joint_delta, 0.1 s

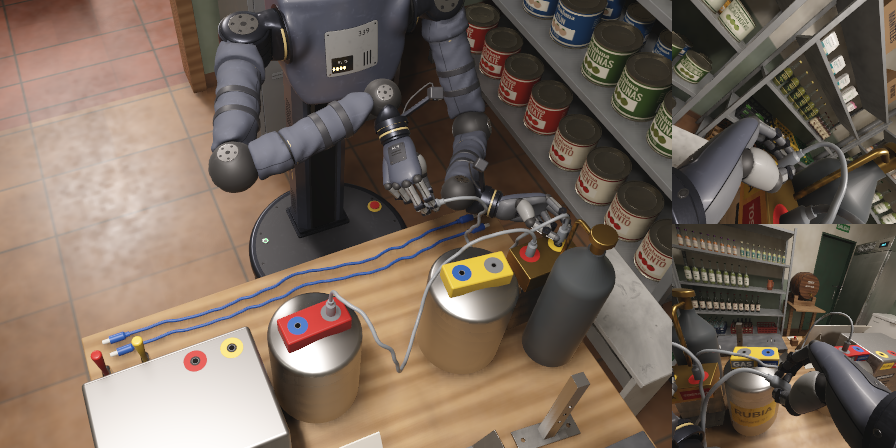R joints 85 25 -79 122 29 -102 122, 542 -14 1096, 47 34 -81, 83 -50 27, 12, tips 15 33 124, 24 59 125, 7 59 125, -10 43 56, -22 41 51. L joints 29 10 -36 94 -63 -84 159, 657 223 1028, 99 13 3, 13 -99 0, 12, tips 14 -32 124, 24 -58 125, 4 -58 125, -10 -43 56, -22 -42 51. Torso joints 686. Base. Camera 1265 -515 2165, -56 23 -80, 38 93 1

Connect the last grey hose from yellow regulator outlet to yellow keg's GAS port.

R500500500500500500501488t503529487i497485494m499486494r500500500l500500500 L497501500496499502506488t503471488i497513495m501514493r500500500l500500500 B500500500
